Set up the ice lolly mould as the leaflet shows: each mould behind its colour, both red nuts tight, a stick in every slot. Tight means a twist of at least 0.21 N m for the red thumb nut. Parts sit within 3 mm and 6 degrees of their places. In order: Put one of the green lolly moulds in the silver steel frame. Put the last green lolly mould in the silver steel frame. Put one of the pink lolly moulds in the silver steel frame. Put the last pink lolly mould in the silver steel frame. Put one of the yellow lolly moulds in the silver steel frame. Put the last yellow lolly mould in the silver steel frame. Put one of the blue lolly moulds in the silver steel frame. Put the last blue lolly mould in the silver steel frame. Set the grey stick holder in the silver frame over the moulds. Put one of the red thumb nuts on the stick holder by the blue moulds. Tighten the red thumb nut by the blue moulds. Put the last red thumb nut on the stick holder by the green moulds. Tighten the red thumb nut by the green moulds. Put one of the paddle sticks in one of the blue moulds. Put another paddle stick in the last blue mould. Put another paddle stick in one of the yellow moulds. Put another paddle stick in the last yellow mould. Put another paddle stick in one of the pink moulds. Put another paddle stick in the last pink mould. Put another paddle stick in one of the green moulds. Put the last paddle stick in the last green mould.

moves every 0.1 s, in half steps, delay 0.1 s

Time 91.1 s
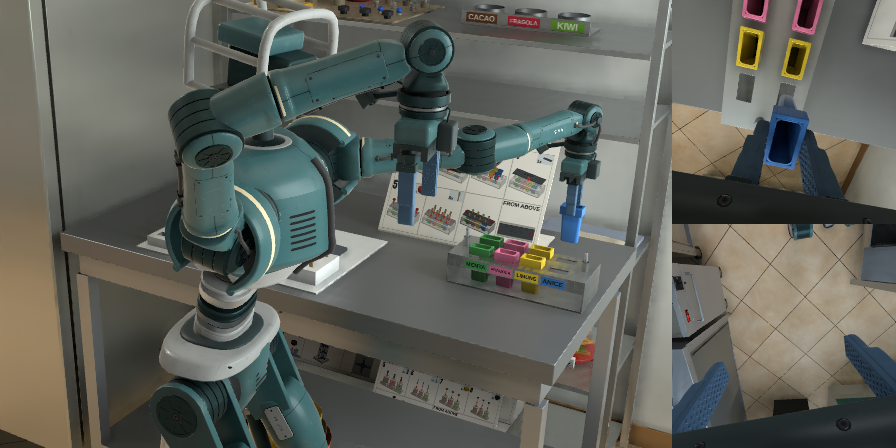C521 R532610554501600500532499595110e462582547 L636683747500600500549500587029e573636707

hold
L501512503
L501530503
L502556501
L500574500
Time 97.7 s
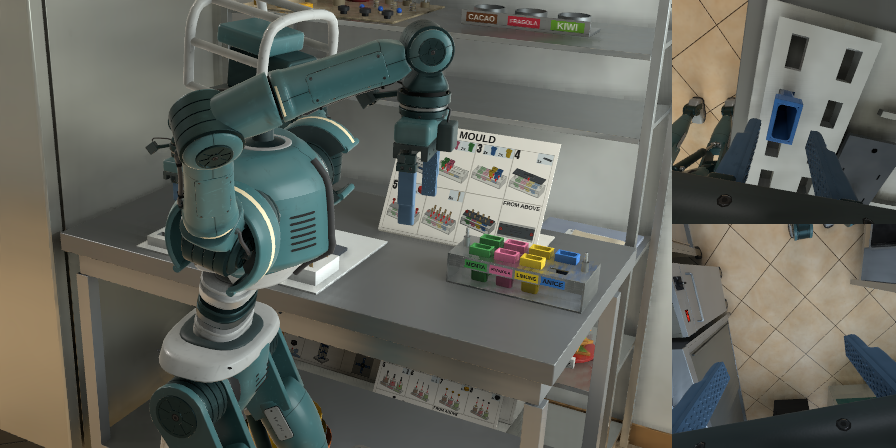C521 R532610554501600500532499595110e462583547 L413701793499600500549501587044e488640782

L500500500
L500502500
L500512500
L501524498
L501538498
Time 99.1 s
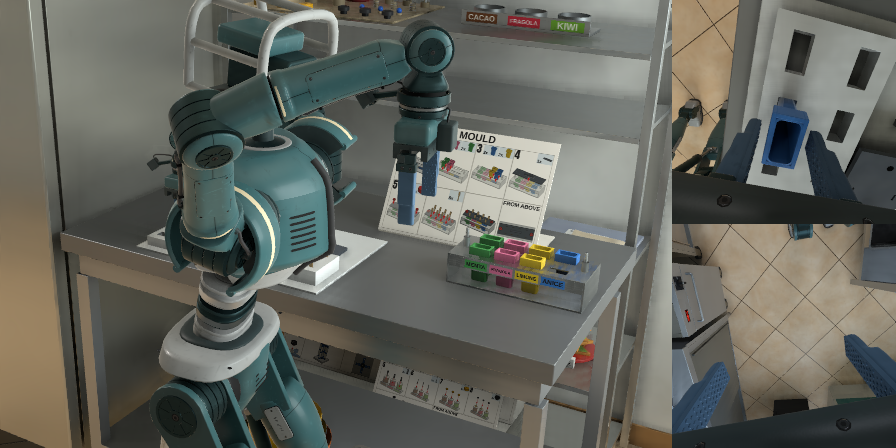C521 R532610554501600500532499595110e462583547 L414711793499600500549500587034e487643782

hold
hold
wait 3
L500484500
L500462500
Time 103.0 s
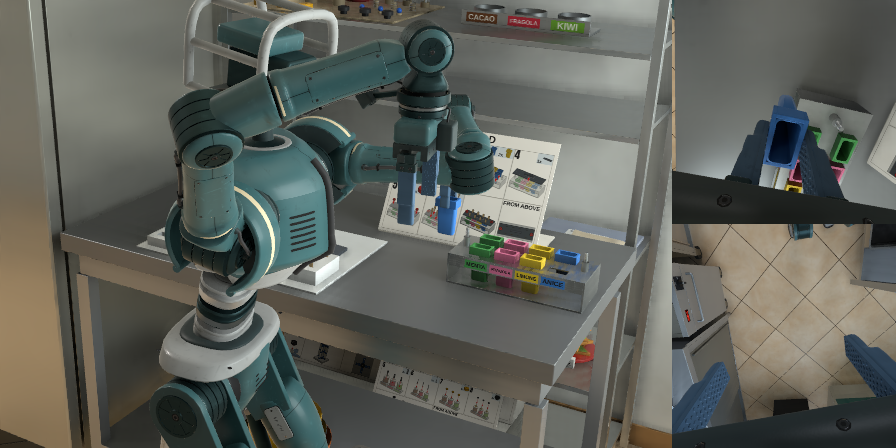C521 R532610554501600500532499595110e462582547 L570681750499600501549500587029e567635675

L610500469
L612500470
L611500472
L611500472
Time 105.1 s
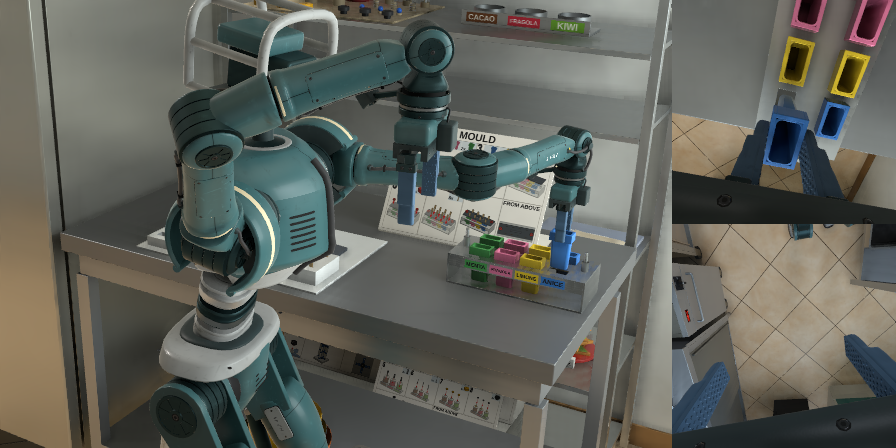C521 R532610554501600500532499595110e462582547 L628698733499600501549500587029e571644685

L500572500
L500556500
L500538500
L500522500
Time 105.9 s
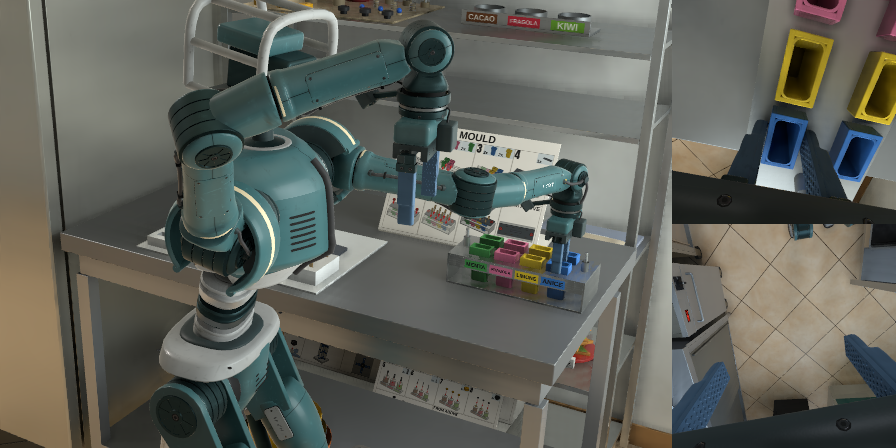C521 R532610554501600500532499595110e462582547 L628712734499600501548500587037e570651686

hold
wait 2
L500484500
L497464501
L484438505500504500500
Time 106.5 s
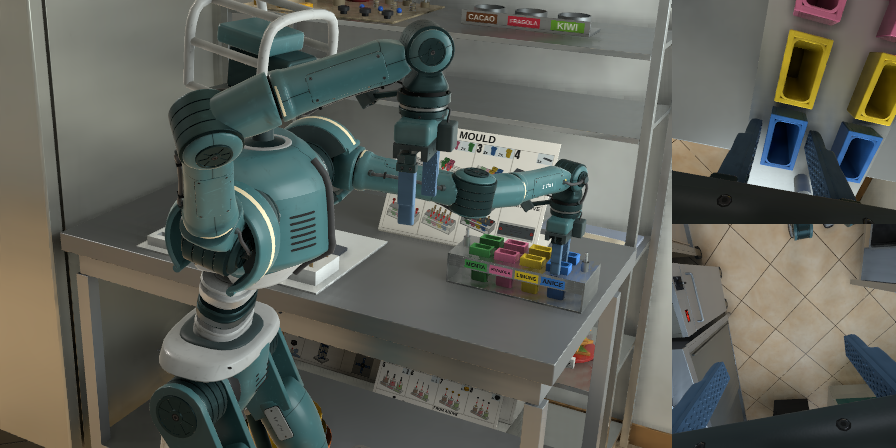C521 R532610554501600500532499595110e462582547 L628711734499600500549500587042e570651686

L466424514501508498540
L436442528503518499540
L411472538503528499540
L397492544503532499540
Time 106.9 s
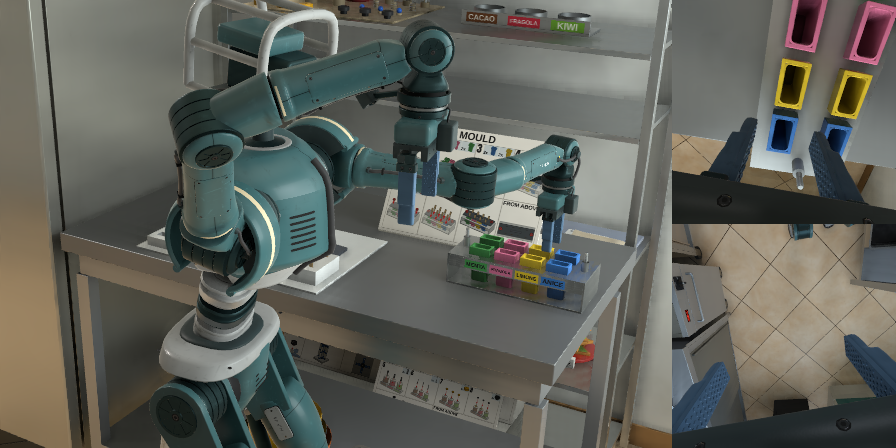C521 R532610554501600500532499595110e462582547 L621698737500600501554499584055e569645681

L397500544502530501540
L394502545504530502537
L396502545504530502500
L396502545504530502500
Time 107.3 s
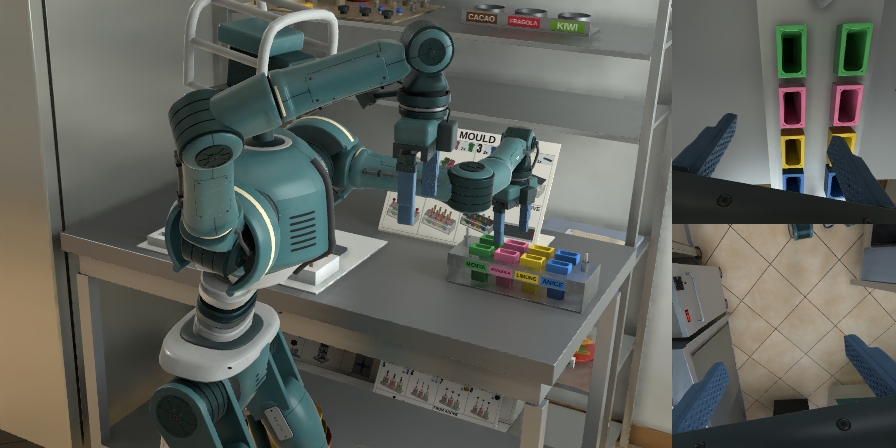C521 R532610554501600500532499595110e462582547 L600697746501600503571497570091e568645676

L396502545504530502500
L394502545504530500500
L393502546503530499500
L396502545504530502500
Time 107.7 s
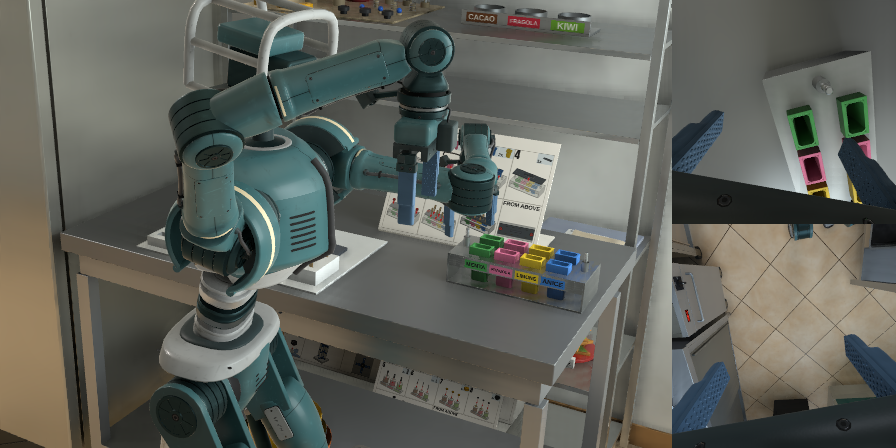C521 R532610554501600500532499595110e462582547 L578697755502600505585496553110e568646678

L396502545504530502500
L397500544504532502500
L396500545504532502500
L396500545504530502500
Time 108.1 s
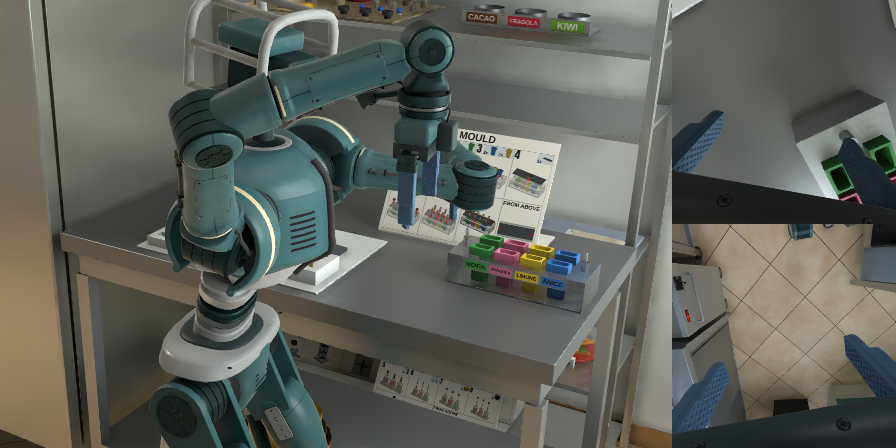C521 R532610554501600500532499595110e462582547 L556697764503600506594495533110e571648688

L396500545504530502500
L397500544505530503500
L397502544505530503500
L398500546505530503500
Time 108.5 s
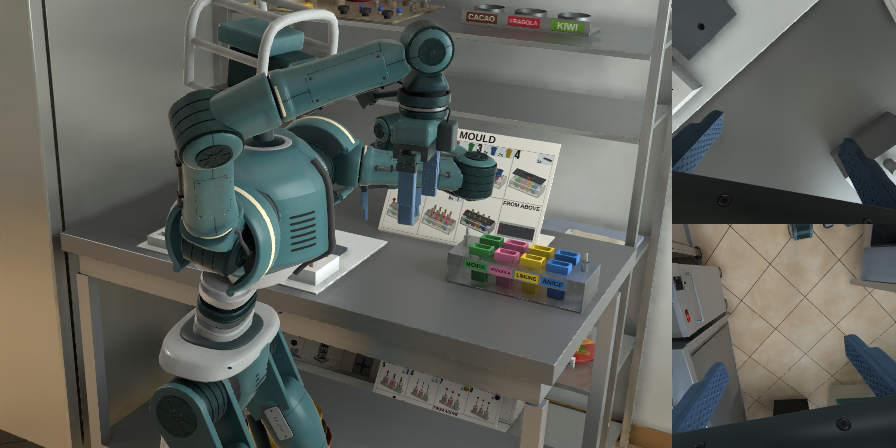C521 R532610554501600501532499595110e462582547 L534697774503600508599496512110e573649707

L398500546504530502500e475508620
L397500544504530502500e463508620
L397500544505530503500e454502616
L396500545505532503500e444500613
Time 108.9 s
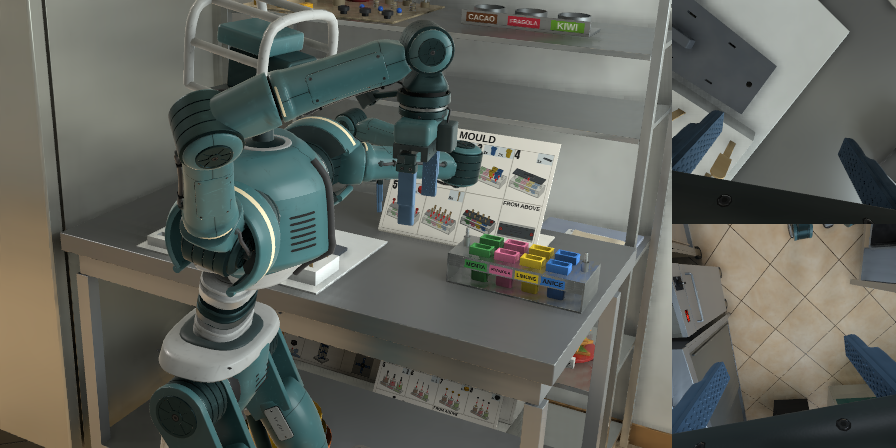C521 R532610554501600501532499595110e462583547 L512697783504599509599497490110e568650732

L397502544505530503500
L396500545505530503500
L397502544505530503500
L401514544505532503500
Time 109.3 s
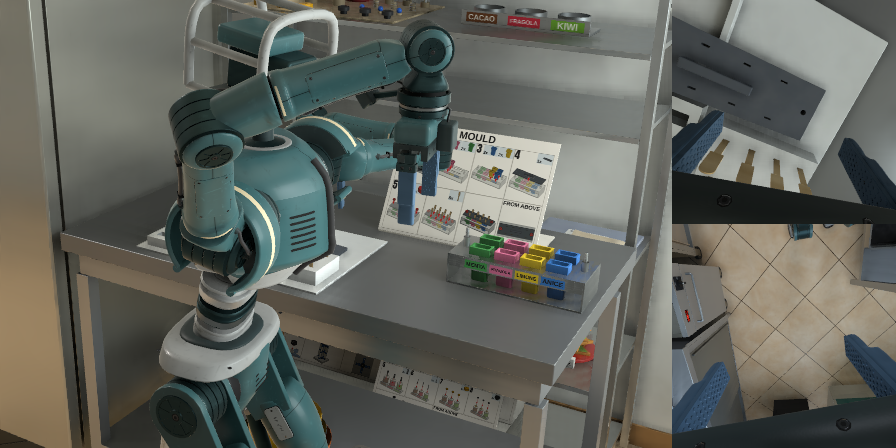C521 R532610554501600501532499595110e462583547 L487697794505599512594499465110e550648759

L411530542505530503500
L439548536504520502500
L468558524
L489550512
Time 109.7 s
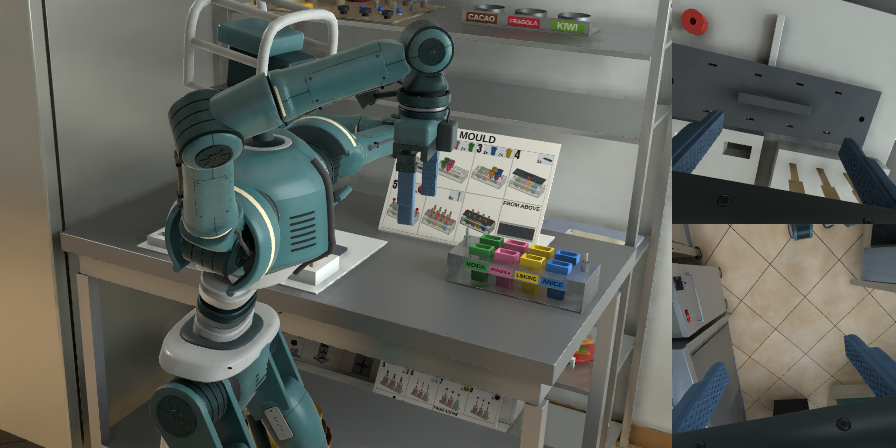C521 R532610554501600501532499595110e462583547 L472703801507599513587501450110e539646769

L499534506
hold
L502504501
hold
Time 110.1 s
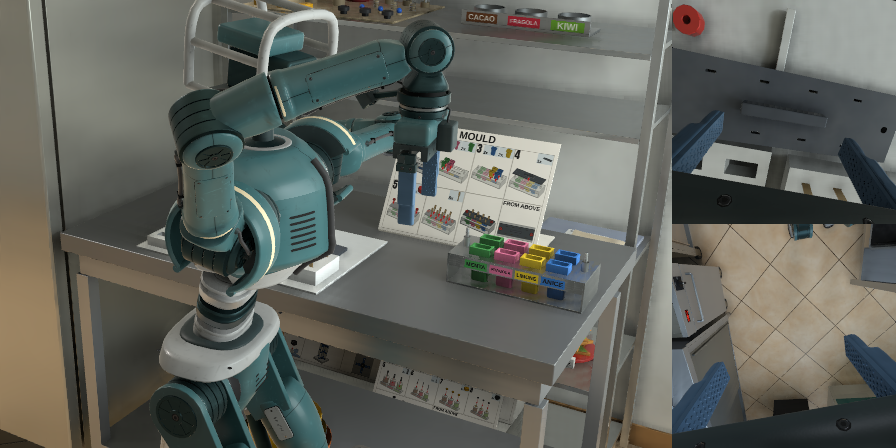C521 R532610554501600500532499595110e462583547 L470711803507599513586501450110e537645771

hold
L504516502502498505500
L504532505503496511500
L506546505503496511500
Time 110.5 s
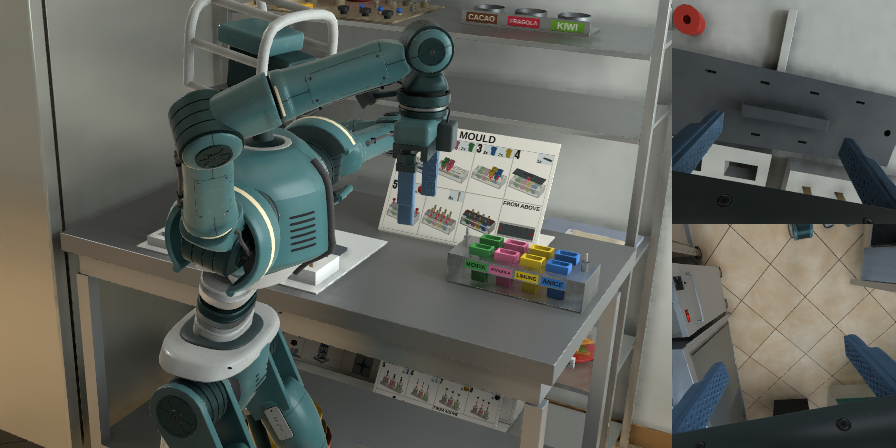C521 R532610554501600500532499595110e462582547 L471713803504599514587504450110e537645770

L505552507503498508500
L504544506
L500530504
L499514502
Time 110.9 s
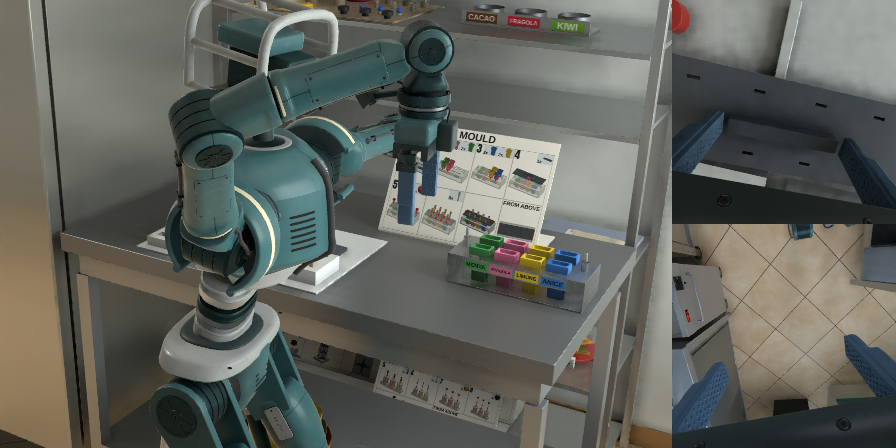C521 R532610554501600500532499595110e462582547 L472722805499599515587508452110e539646769

hold
hold
L500500500500500500475
hold
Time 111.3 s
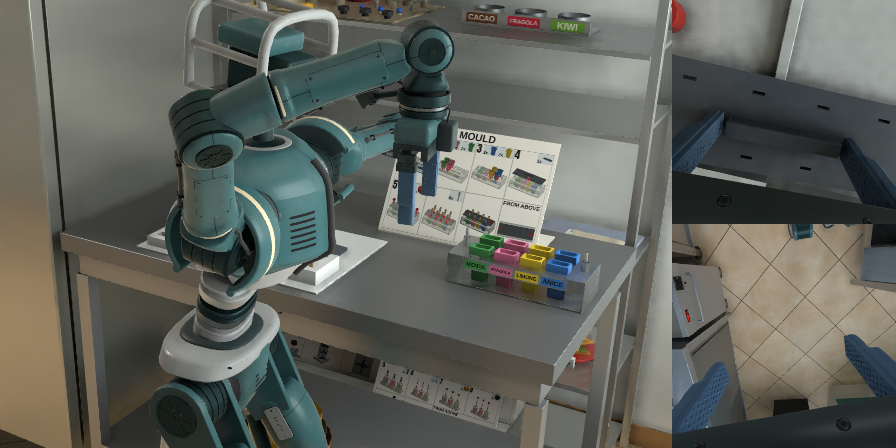C521 R532610554501600500532499595110e462582547 L472723805499599515587508452109e538645770

hold
hold
hold
hold
L500484500
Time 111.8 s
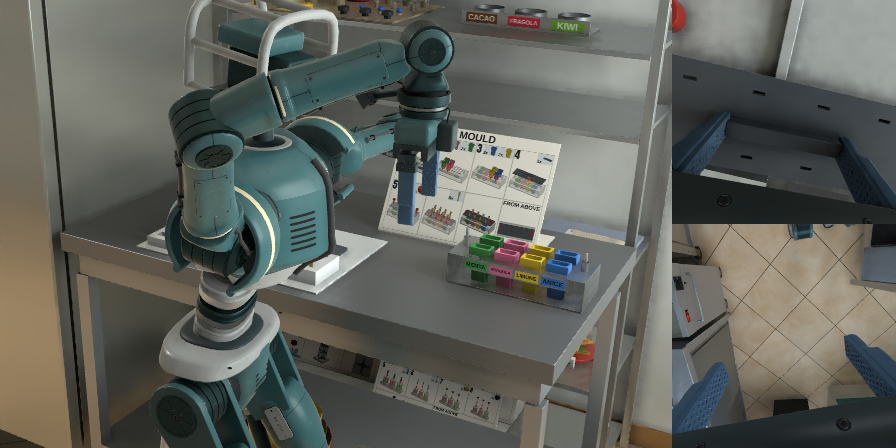C521 R532610554501600500532499595110e462582547 L471723805499599515587508452099e538645770

L500464500
L499430502e514510489
L498404499
L500388500
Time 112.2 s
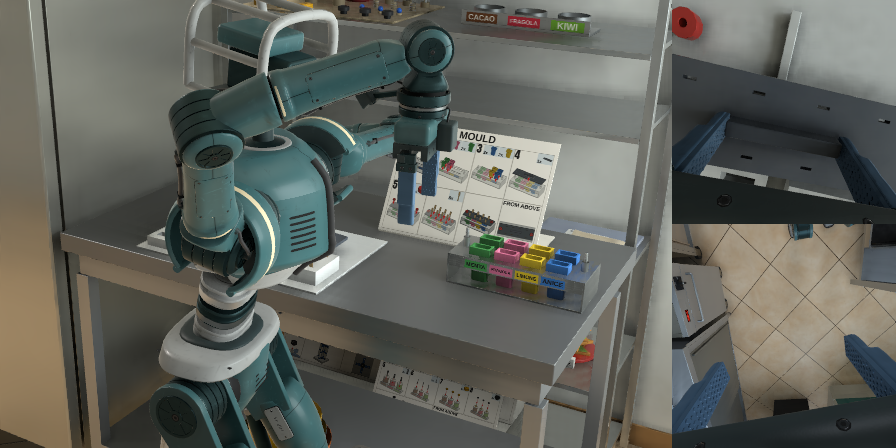C521 R532610554501600500532499595110e462583547 L471713805499599515587508452099e540646768

L507394495
L537424476
L572462456
L594488445
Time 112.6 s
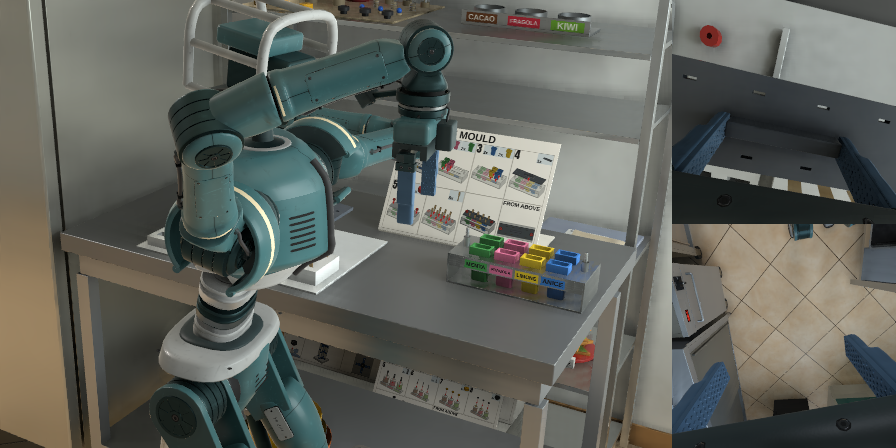C521 R532610554501600500532499595110e463583547 L477695802499599515587508452099e544647765

L596496439499500497500e572518416
L596498439e568516407
L595500441e562514397
L600500441497500496500e557510390
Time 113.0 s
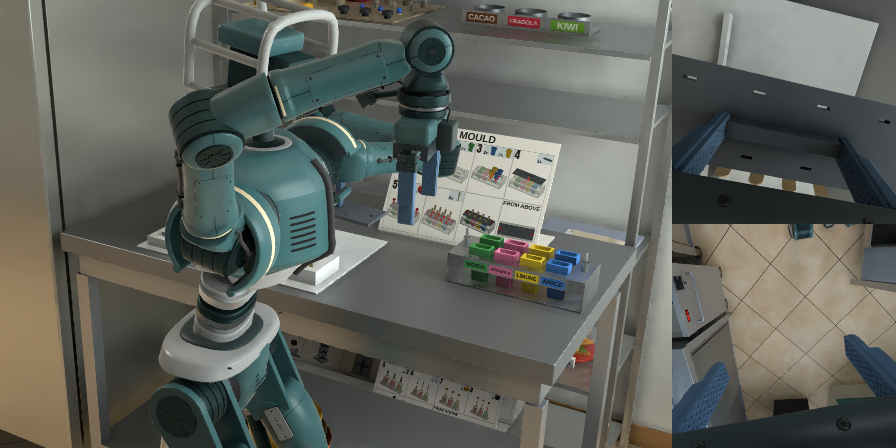C521 R532610554501600500532499595110e463583547 L497694789500599516587508452099e560651748

L597498442
L598500445
L602500446
L602498449499502497500
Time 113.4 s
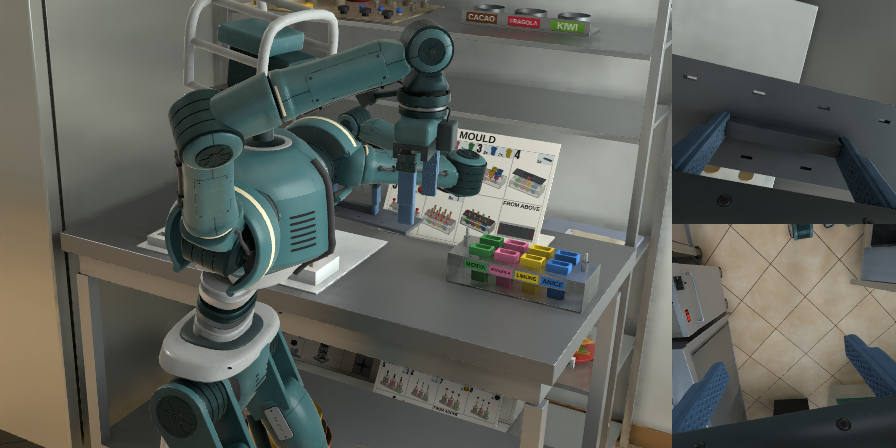C521 R532610554501600500532499595110e462582547 L518695778501599515588506452099e570653722

L602498454
L605498457497500496500
L607498463
L608498465
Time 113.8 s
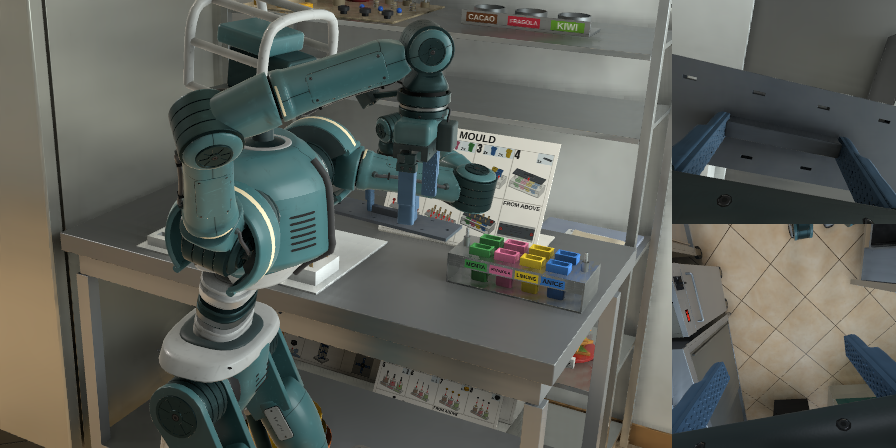C521 R532610554501600500532499595110e462583547 L540694768503599514588505452099e572652697

L609500468
L609500471499502497500
L610498473
L610498478499500497500
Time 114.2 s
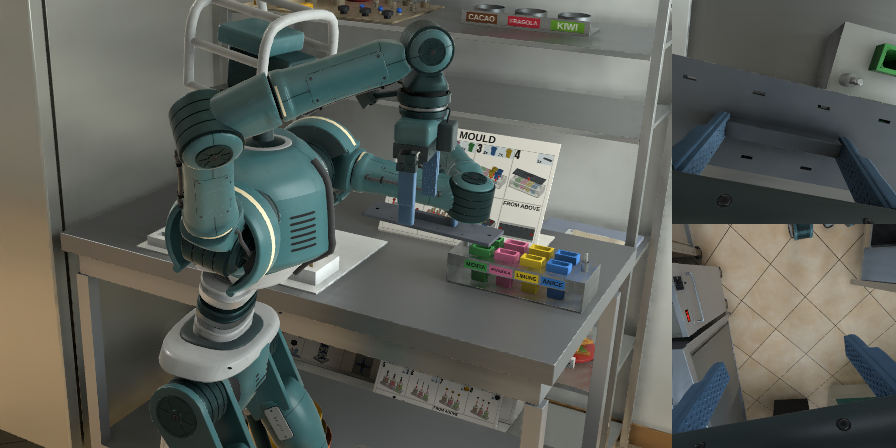C521 R532610554501600500532499595110e462583547 L562695762503599514587504451099e569652681

L611498481499500497500
L613498481499500497500
L613498481
L610498482499500497500
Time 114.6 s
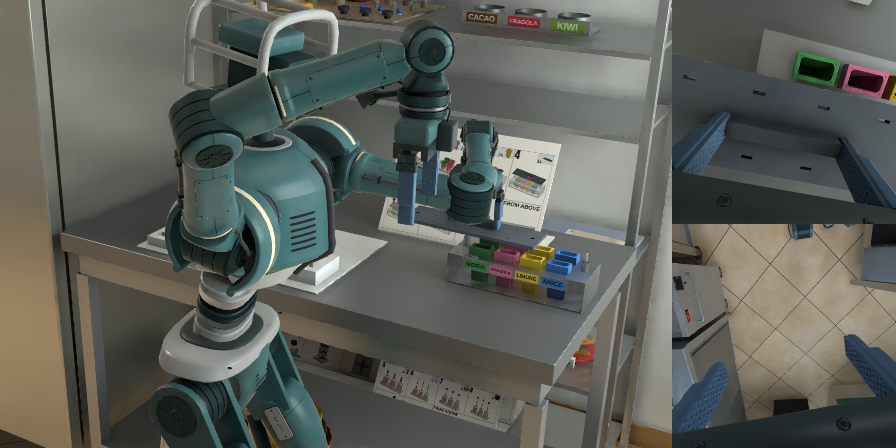C521 R532610554501600500532499595110e462583547 L586695757504599513587503452099e568650677

L607498485
L594498488
L578498488
L554498492
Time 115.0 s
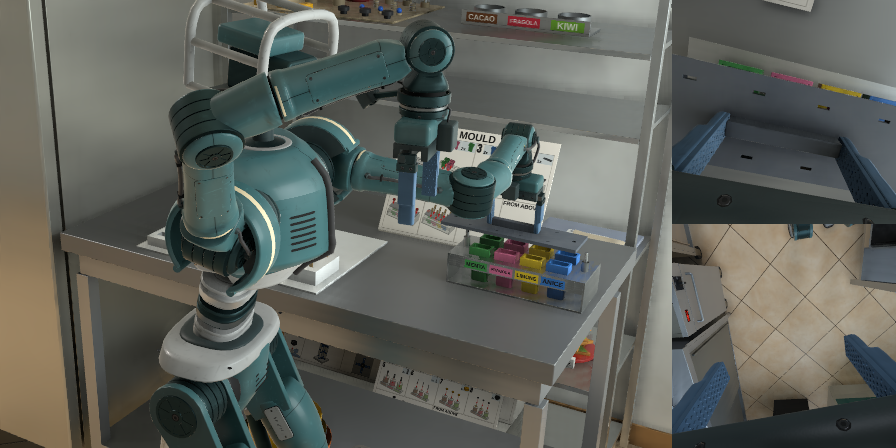C521 R533610554501600500532499595110e462583547 L609695753505599513587502452099e569649681

L532496499499500497500
L513496500
L504498502
hold
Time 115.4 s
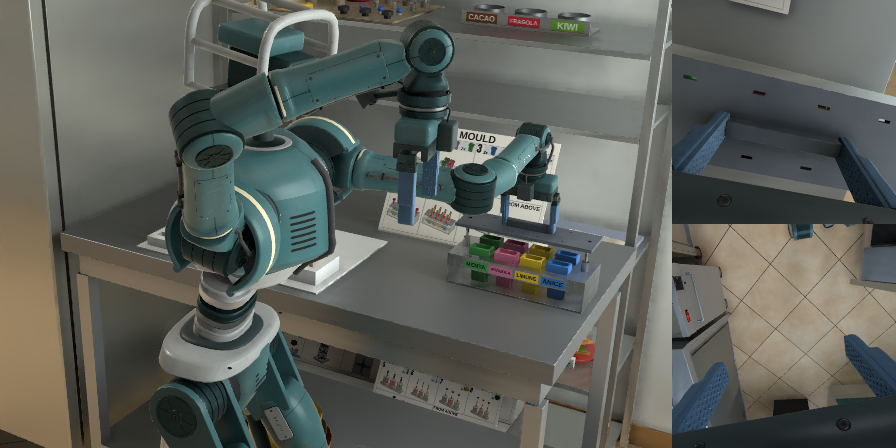C521 R532610554501600500532499595110e462583547 L614695753506599512587501452099e570648683

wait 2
L496502498
L496506495
L495508493
L495506493
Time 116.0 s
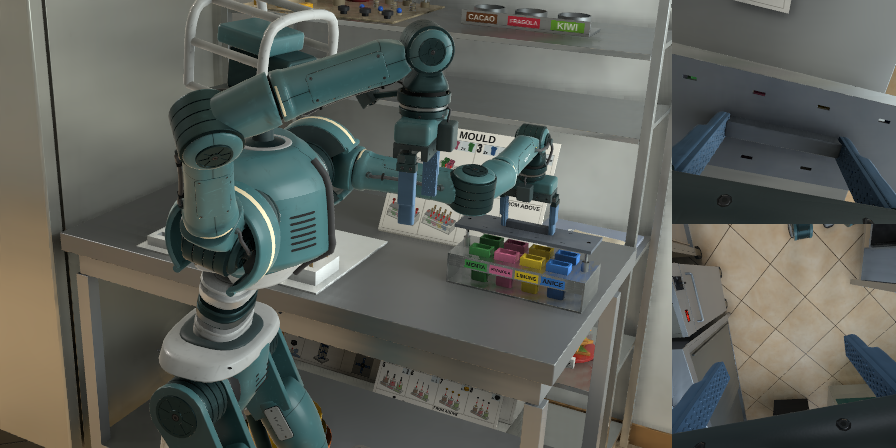C521 R532610554501600500532499595110e462583547 L613696752506599513587501452099e570648683

L496506494
L497508496
L498510499
L500508500
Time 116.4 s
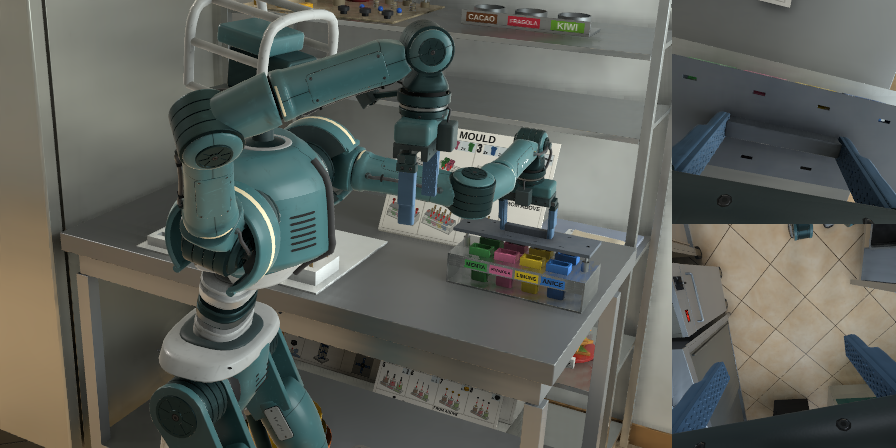C521 R532610554501600500532499595110e462583547 L612698751506599513587501452099e569650681

L500508500
L500510500
L500510500
L500510500
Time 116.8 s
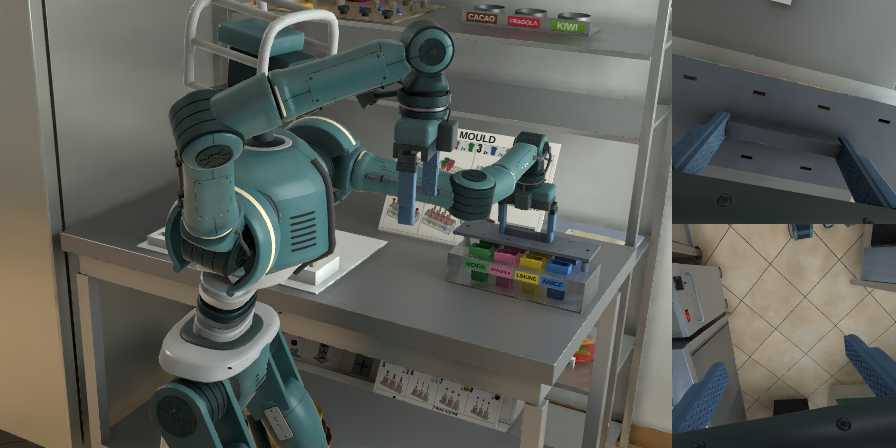C521 R532610554501600500532499595110e462583547 L612700751506599512587501452099e569651681

L500510500
L500510500
L500508500
L500510500
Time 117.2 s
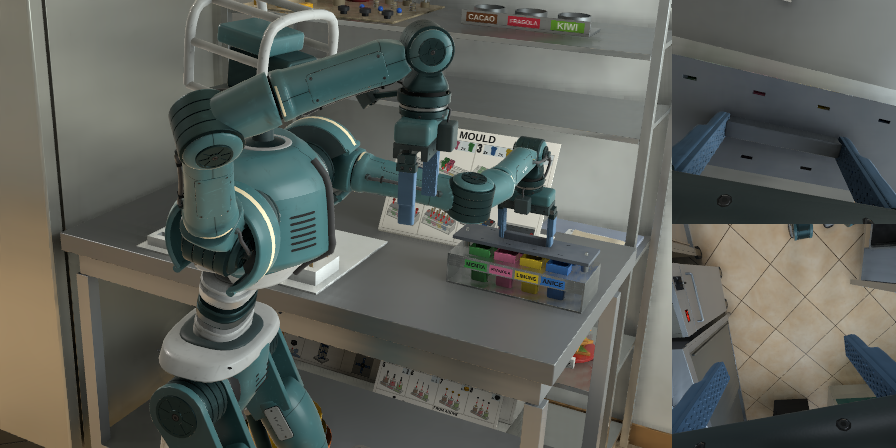C521 R532610554501600500532499595110e462583547 L612702751506599513587501451099e569652681

L500510500
hold
hold
L498500499501500498514
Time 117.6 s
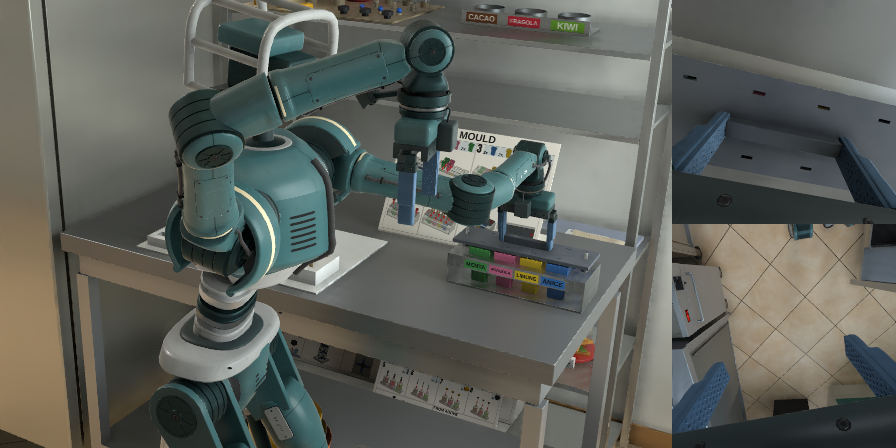C521 R532610554501600500532499595110e462583547 L612704751506599513587501451099e569653681

hold
L500500500500500500500
hold
hold
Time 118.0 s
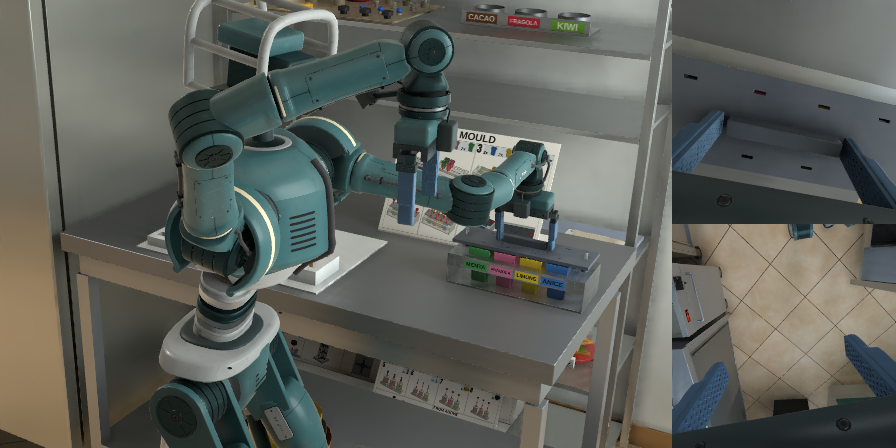C521 R532610554501600500532499595110e462583547 L612704751506599513587501451110e569653681

hold
L499484497
L494470499500498500460
L470462510498486499460
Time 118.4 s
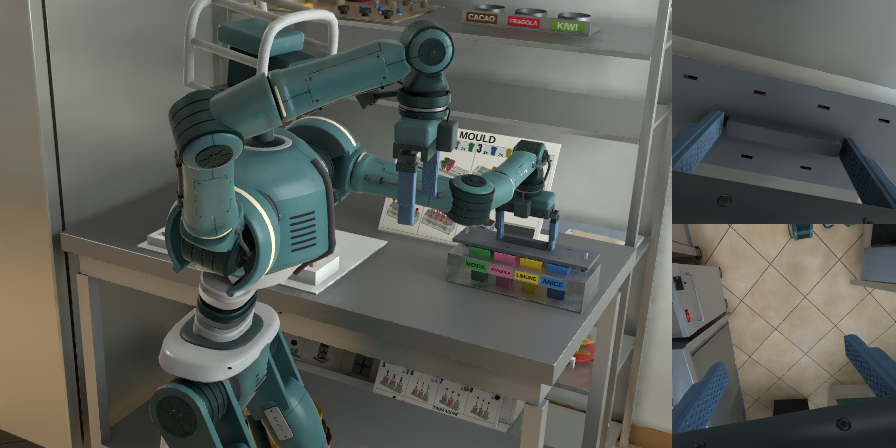C521 R532610554501600500532499595110e462583547 L612703751506599513587501452110e569653681

L443464524497470496460e501490498
L417474543496454495460
L407492549494448495460
L403500554493444496464
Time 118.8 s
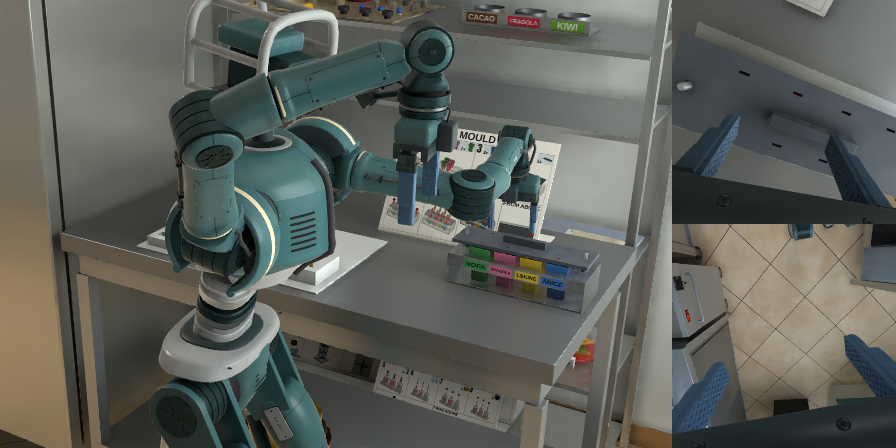C521 R532610554501600500532499595110e462583547 L602696756506599512595498469078e569650681

L403502554493444496500
L403500554495444497500
L405500554495446497500
L406500553495446497500
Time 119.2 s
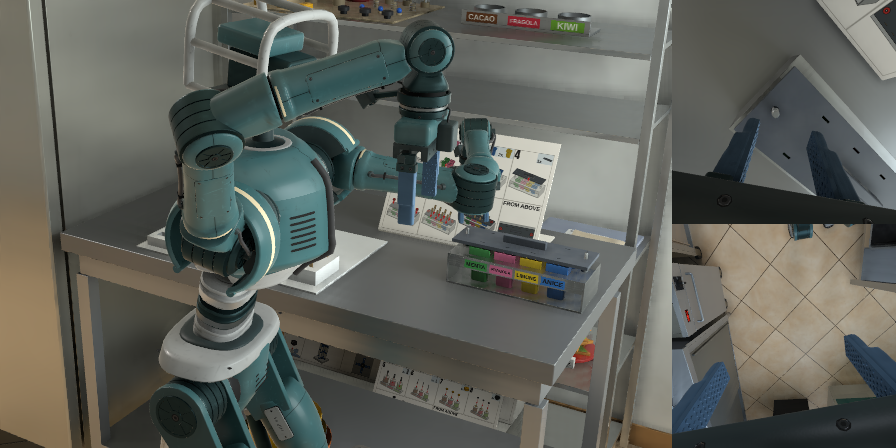C521 R532610554501600500532499595110e462583547 L581696767505599510599494510042e571649687

L403502554495444497500
L403500554496444498500
L402500555496444498500
L403500554495444497500
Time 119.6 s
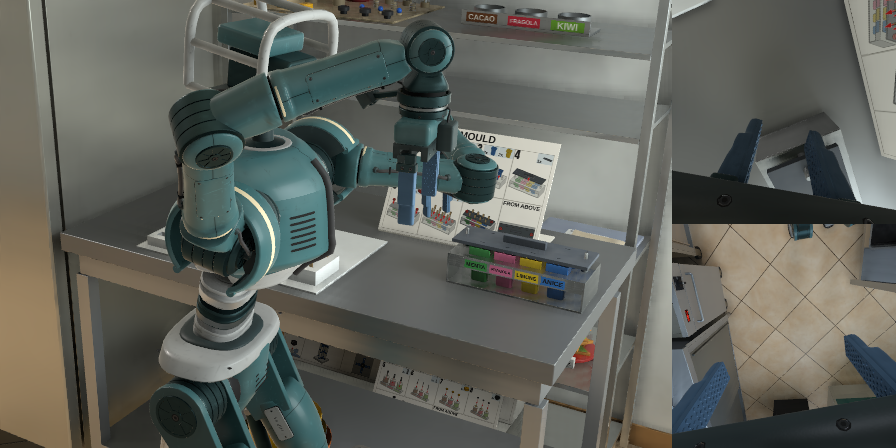C521 R532610554501600500532499595110e462583547 L561696778504600509587492548042e573648700

L403502554495444497500
L403500554496444498500e487502590
Re500500500 L403500554496446498500
L403500554496446498500
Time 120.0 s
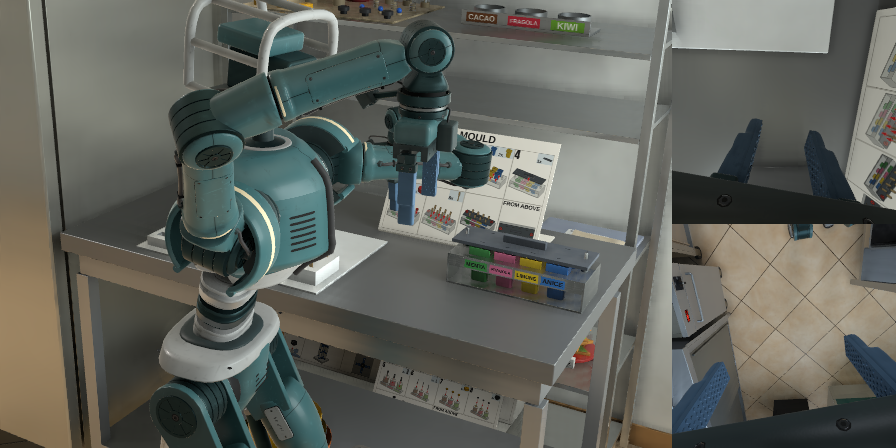C521 R532610554501600501532499595110e462582547 L541696790503600507560493579042e572646719

L403502554496444498500
L402498555497444501500
L402500555497444501500
L403500554496444498500
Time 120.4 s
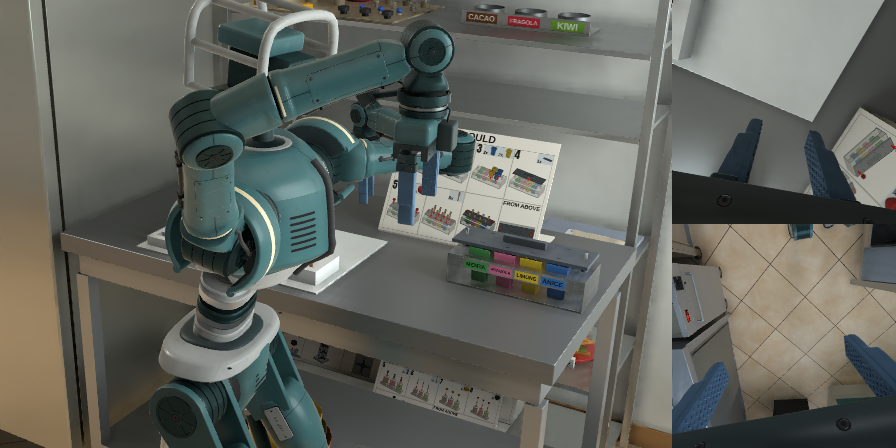C521 R532610554501600500532499595110e463583547 L520696801502600505524495597042e565646739

L403500554496444498500
L403500554497444501500
L405502554497444501500
L405502554497446501500
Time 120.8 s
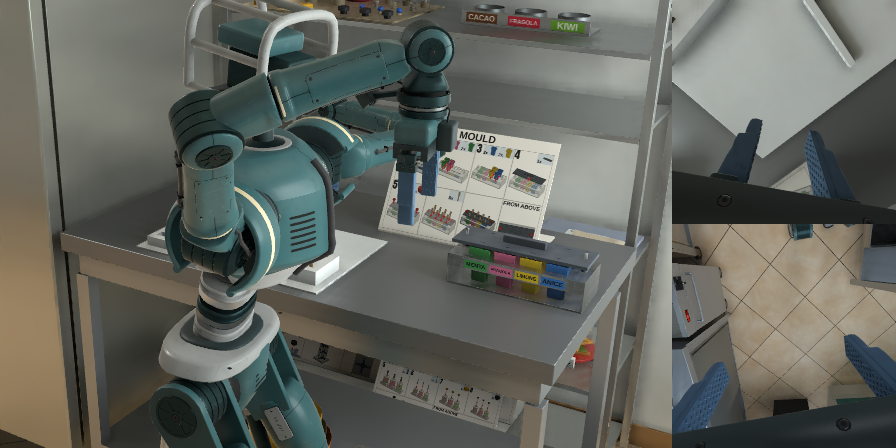C521 R532610554501600501532499595110e462583547 L500696812501600503483497599042e552644758

L403500554497446501500
L403500554499444502500
L403502554499442502500
L404510552499440502500
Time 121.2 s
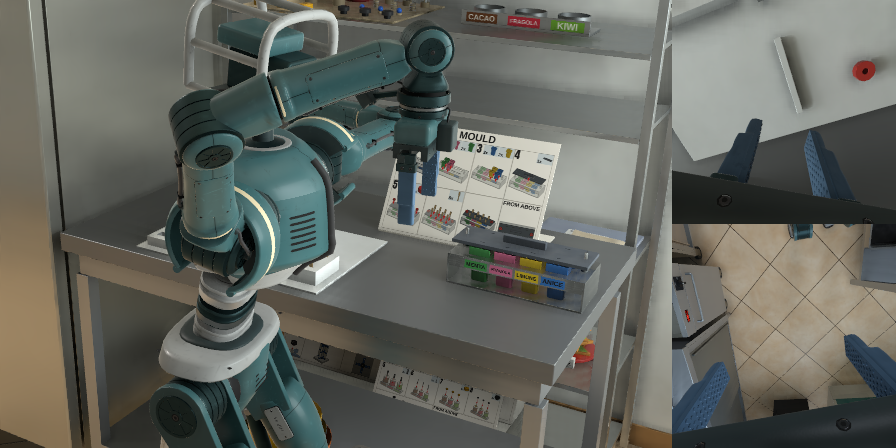C521 R532610554501600501532499595110e463583547 L479696824500600501446499584042e534643772

L406524551497440501500
L422548543500450500500
L437568535500464500500
L463574524502482501500
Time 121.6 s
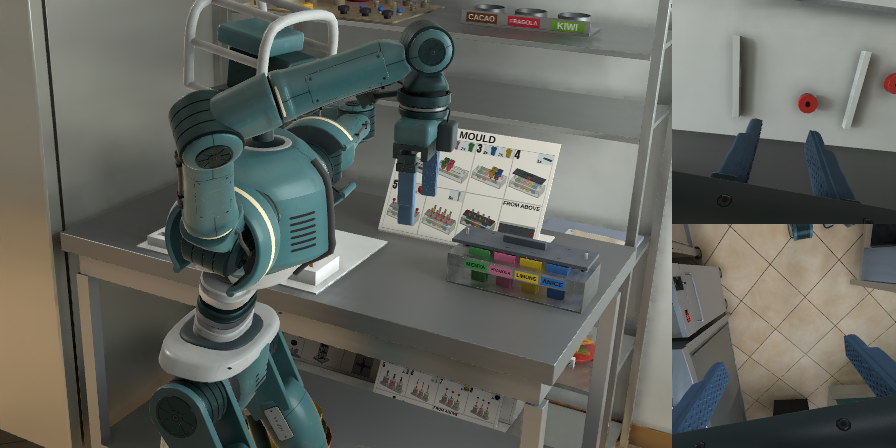C521 R532610554501600501532499595110e463583547 L460701834499600499417500555042e513642781

L480570512
L495552506
L499532502
L502514501
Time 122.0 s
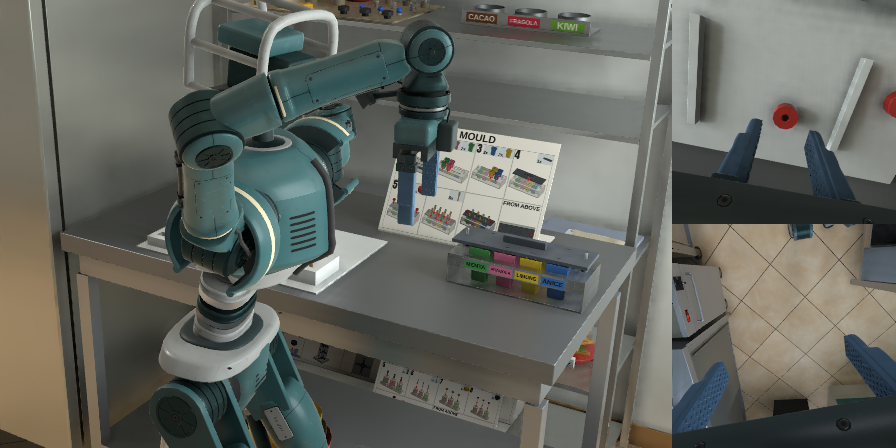C521 R532610554501600500532499595110e463583547 L454715837499600500412499548042e503645782

hold
hold
L499514502
L498528504
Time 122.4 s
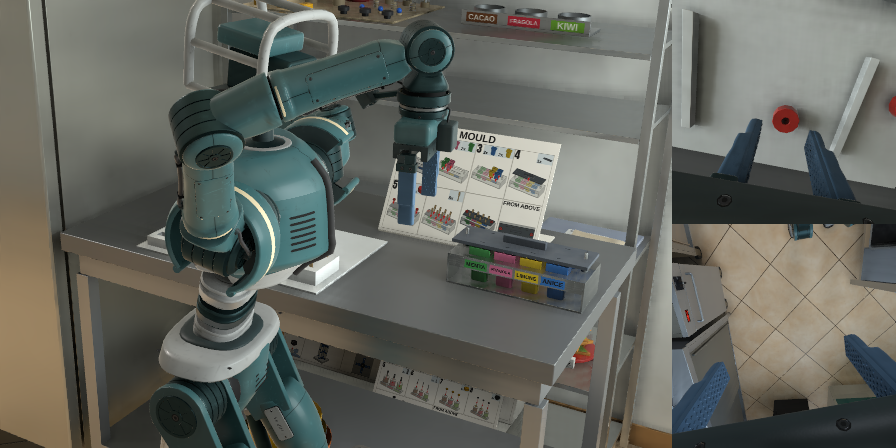C521 R532610554501600500532499595110e463583547 L454717837499600500413499549042e503645782

L499542502
L500544500
L500538500
L500524500
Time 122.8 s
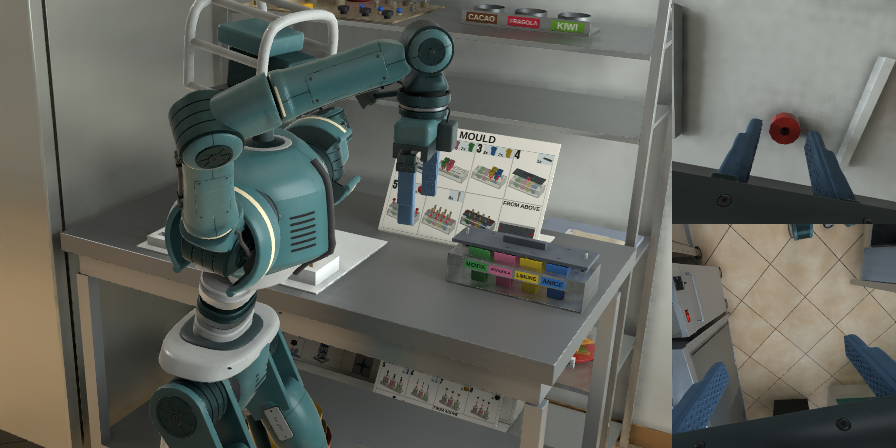C521 R532610554501600500532499595110e462583547 L454725838499600500413499549042e500648782

L500512500
hold
hold
L500500500500500500476
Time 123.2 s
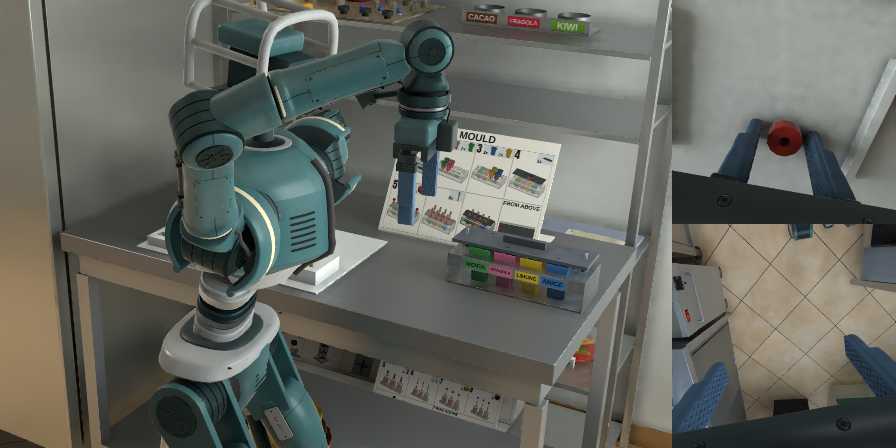C521 R532610554501600500532499595110e462583547 L454728838499600500413499549042e499649782

hold
hold
hold
hold
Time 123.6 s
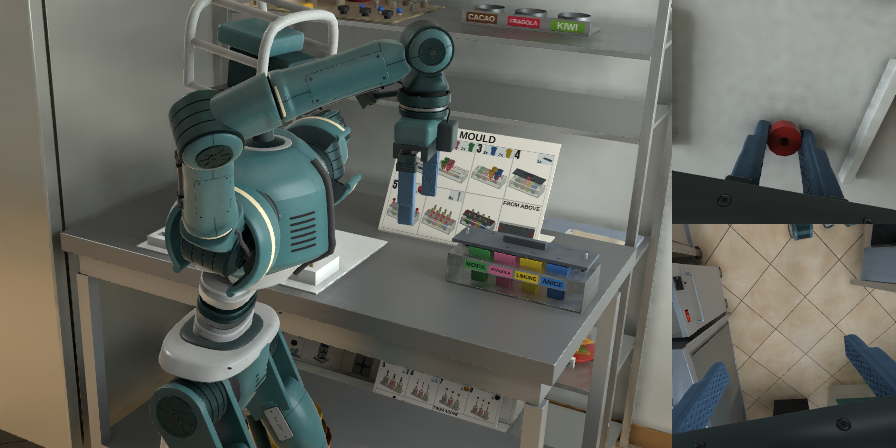C521 R532610554501600500532499595110e462583547 L454728838499600500413499549028e499649782

hold
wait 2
L500484500
L500464500
L500432500
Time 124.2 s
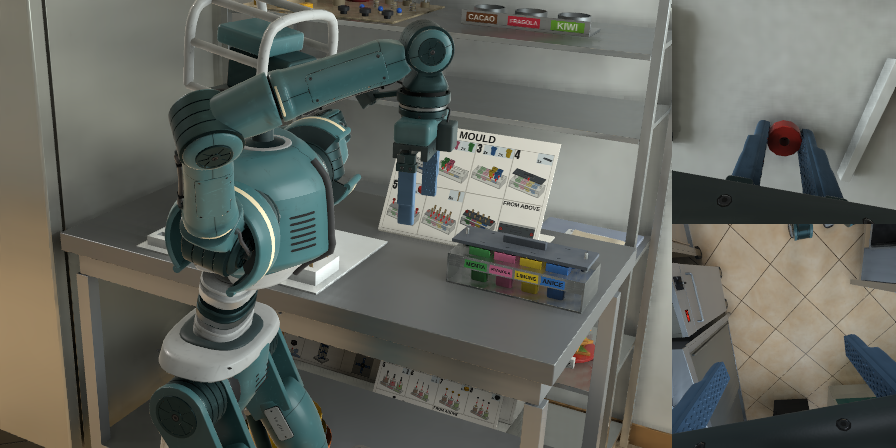C521 R532610554501600500532499595110e462583547 L454726838499600500413499549028e500648782

L502406501
L502390501
L503390499
L519398489500504500500
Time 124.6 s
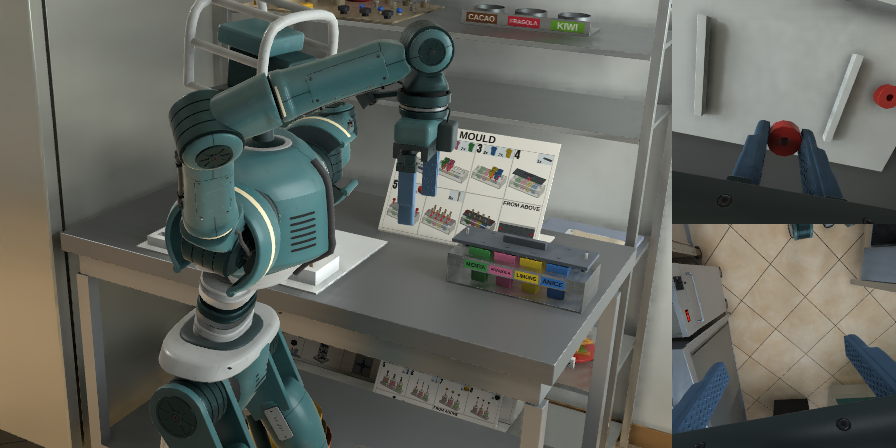C521 R532610554501600500532499595110e462583547 L454706838498600500413498549028e505644782

L540414478500508500500
L570448464498512499500
L590480452498516499500
L600498446498518499500
